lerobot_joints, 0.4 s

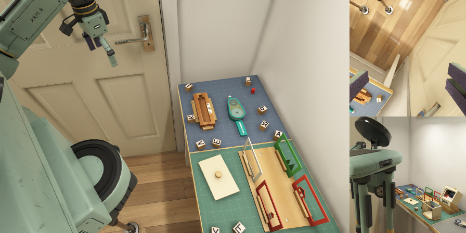R joints -114 108 61 100 -115 -113 4, 439 374 233, 0 0 -100, 0 100 0, 120. Torso joints 577. Camera 281 -219 635, 34 49 -80, 77 -64 -6
{"j1.pos": -114.2, "j2.pos": 108.1, "j3.pos": 61.3, "j4.pos": 100.5, "j5.pos": -114.9, "j6.pos": -113.0, "j7.pos": 3.8, "grip.pos": 100, "t1.pos": 577.1}

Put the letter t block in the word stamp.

{"j1.pos": -112.9, "j2.pos": 109.3, "j3.pos": 63.3, "j4.pos": 105.0, "j5.pos": -117.0, "j6.pos": -108.8, "j7.pos": 8.6, "grip.pos": 67, "t1.pos": 577.3}
